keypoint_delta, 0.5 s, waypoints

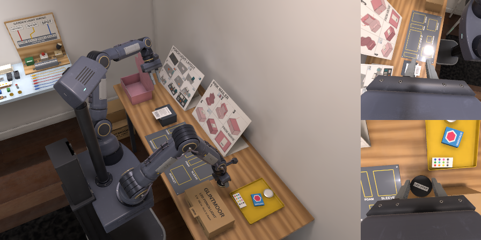R 247 1365 825, 26 96 10, 46 -3 -89, 56. L -126 1091 1319, 30 85 -43, -83 1 -56, 26. Base. Camera 1485, 1 73 68, 100 -1 0

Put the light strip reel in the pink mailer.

R454481539513498491484503501 L500500501 B500500500
